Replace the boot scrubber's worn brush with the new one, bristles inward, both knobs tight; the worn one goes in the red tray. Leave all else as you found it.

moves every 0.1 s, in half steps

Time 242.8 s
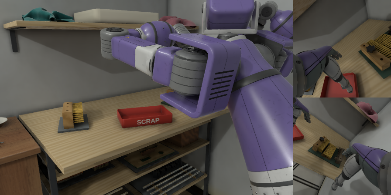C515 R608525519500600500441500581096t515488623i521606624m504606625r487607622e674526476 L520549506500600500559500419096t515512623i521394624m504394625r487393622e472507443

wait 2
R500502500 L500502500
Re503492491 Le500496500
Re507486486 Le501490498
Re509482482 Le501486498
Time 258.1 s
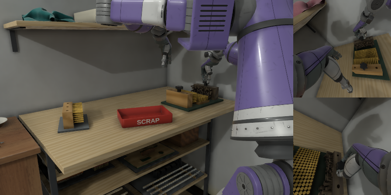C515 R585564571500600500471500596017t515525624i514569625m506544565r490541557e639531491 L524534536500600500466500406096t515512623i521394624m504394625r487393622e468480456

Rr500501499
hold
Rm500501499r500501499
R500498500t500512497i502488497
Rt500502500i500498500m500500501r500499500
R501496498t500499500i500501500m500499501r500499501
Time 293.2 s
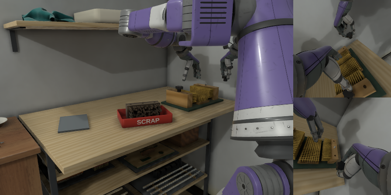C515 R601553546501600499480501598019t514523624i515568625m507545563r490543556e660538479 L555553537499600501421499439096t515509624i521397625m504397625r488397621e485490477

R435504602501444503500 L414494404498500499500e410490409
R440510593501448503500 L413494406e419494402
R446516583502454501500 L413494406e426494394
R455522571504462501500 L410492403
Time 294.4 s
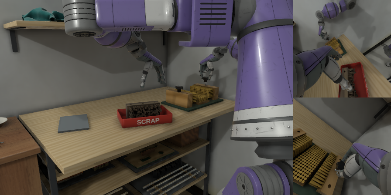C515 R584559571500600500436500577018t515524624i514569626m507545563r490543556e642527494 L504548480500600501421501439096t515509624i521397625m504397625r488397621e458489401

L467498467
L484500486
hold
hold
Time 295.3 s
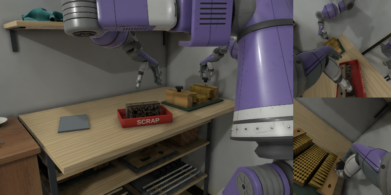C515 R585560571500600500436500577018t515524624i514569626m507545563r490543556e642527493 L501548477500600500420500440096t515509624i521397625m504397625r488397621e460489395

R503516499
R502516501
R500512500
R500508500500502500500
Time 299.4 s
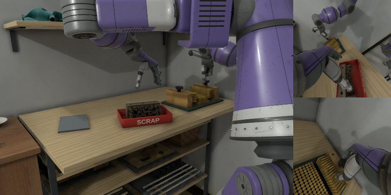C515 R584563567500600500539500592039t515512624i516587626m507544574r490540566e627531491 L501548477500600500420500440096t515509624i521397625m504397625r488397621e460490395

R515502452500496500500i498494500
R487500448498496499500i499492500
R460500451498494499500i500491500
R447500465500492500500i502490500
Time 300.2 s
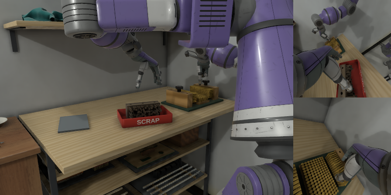C515 R575563561501600500531500595034t515512624i514578625m507544574r490540566e623532490 L501548477500600500420500440096t515509624i521397625m504397625r488397621e460490395

R548498531502494501500e538492507
R553498513502494501500i499503500
R556500493500496500500i497504500
R547500470500496500500i497498500
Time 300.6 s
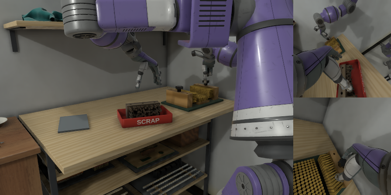C515 R583563567500600500526500597038t515512624i517586625m507544574r490540566e631532491 L501549477500600500420500439096t515509624i521397625m504397625r488397621e460490395

R521500454500496500500i497494500
R496502447498494499500i499492500
R470502448498494499500i500490500
R452500457500492500500i502489500
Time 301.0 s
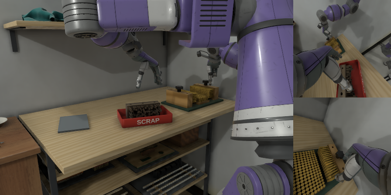C515 R586563557500600500523500597037t515512624i513584625m507544574r490540566e636537487 L502548477500600500420500440096t515509624i521397625m504397625r488397621e460490395

R440502495500492500500i502492500
R449502539500494500500i501499500
R481500557500494500500i501503500
R522500551500492500500
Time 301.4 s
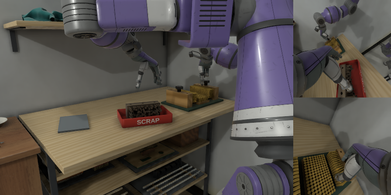C515 R577563562501600500518500598034t515512624i515578625m507544574r490540566e628534490 L501548477500600500420500440096t515509624i521397625m504397625r488397621e460490395

R544498535e531486509
R551500519500494500500i499503500
R556500499500496500500i497503500
R549502476500496500500i497498500
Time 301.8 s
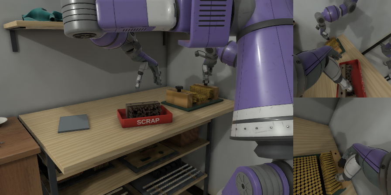C515 R585563567500600500512500599038t515512624i516587625m507544574r490540566e635533490 L501549477500600500420500440096t515509624i521397625m504397625r488397621e460490395

R527502457500496500500i498494500
R502500448500494500500i499492500
R478500443500494500500i500490500
R458500451498494499500i502489500
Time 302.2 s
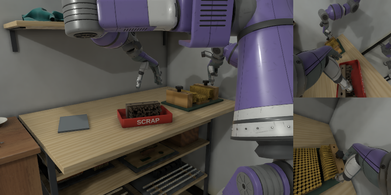C515 R588563558500600501509499600037t515512624i513584625m507544574r490540566e641537486 L502548477500600500420500440096t515509624i521397625m504397625r488397621e460490395

R440502489498492499500i502492500
R443502532500492500500i502499500
R474500554500492500500i501503500
R515500552500494500500i500504500
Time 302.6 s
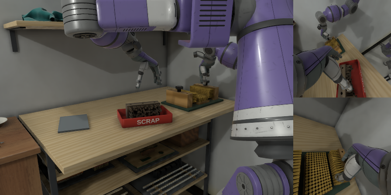C515 R578563559501600500504500600034t515512624i515577625m507544574r490540566e633535489 L501548477500600500420500440096t515509624i521397625m504397625r488397621e460490395

R539498540499494502500
R545500529502496501500i499503500
R537500516i497502500
R520500503500500500500
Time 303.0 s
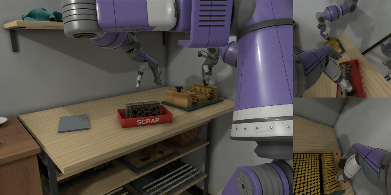C515 R583563567500600500500500600037t515512624i516584625m507544574r490540566e636533490 L501548477500600500420500440096t515509624i521397625m504397625r488397621e460490395

hold
Ri499496500
R506502496i499494500
R521502489500500500500
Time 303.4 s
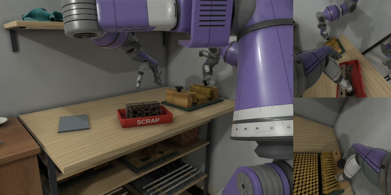C515 R585563567500600500499500600038t515512624i514585625m507544574r490540566e637533490 L501548477500600500420500440096t515509624i521397625m504397625r488397621e460490395

R536502477500496500500i500493500
R532502460500494500500i500491500
R509502446498494499500i501490500
R485500441498494499500i502489500
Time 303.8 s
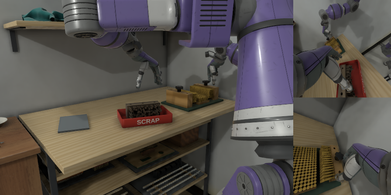C515 R591563561500600500497500600037t515512624i513584625m507544574r490540566e644536486 L502548477500600500420500440096t515509624i521397625m504397625r488397621e460490395

R464500446500492500500i503490500
R445502482500492500500
R440500523498494499500i500503500
R469500548498494499500i500506500
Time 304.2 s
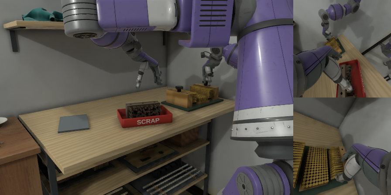C515 R581563557500600500492500600032t515512624i515575625m507544574r490540566e639537487 L501548477500600500420500440096t515509624i521397625m504397625r488397621e460490395

R506500553500494500500
R532500546502494501500
R543498533502494501500i499504500
R555500514500496500500
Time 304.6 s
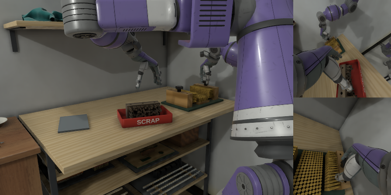C515 R583563566500600500486500599037t515512624i517583625m507544574r490540566e638533490 L501548477500600500420500439096t515509624i521397625m504397625r488397621e460490395

R557500491500496500500
R540502466500496500500i497494500
R519502449500494500500i498492500
R492502440500494500500i500490500
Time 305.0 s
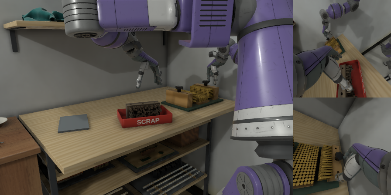C515 R592563562500600500483500599039t515512624i512588625m507544574r490540566e647536486 L502548477500600500420500440096t515509624i521397625m504397625r488397621e460490395

R473500441500492500500i502489501
R446502472498492499500i502492500
R439502516498494499500i501499500
R462500546500494500500i501503500e461474530
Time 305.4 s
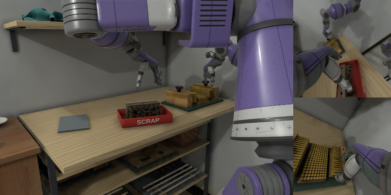C515 R583563556500600500478500598033t515512624i514577625m507544574r490540566e643537486 L501548477500600500420500440096t515509624i521397625m504397625r488397621e460490395

R498500557500492500500
R526498552500494500500
R533500544502494501500i499504500
R527500537502496501500
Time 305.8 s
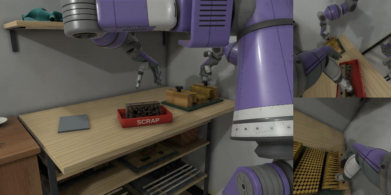C515 R584563566500600500473500596036t515512624i517582626m507544574r490540566e641532490 L501548477500600500420500439096t515509624i521397625m504397625r488397621e460490395

R512500530500496500500
R500500517i499499500
hold
Ri500499500
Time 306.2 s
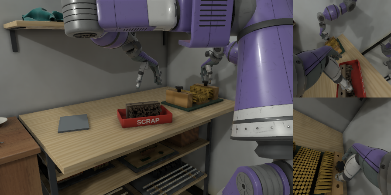C515 R585563571500600500471500596036t515512624i514582625m507544574r490540566e640530491 L501548477500600500420500440096t515509624i521397625m504397625r488397621e460490395

hold
R502502501500502500500t500503500i500497500
R500502500500516500500t500508500i500492500
R500504500500532500500t500512500i500488500
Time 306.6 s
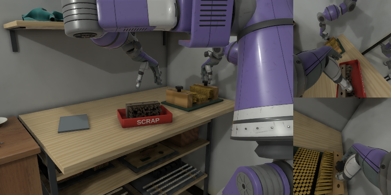C515 R585564571500600500478500598029t515516624i514577625m507544574r490540566e639531491 L501548477500600500420500440096t515509624i521397625m504397625r488397621e460490395

R498502499500540500500t500511500i500488500
R498502499500540500500t500510500i500490500
R500500500501542498500t501500500i501496499
R500500500501538498500t501507498i502489497m500500498r500500498
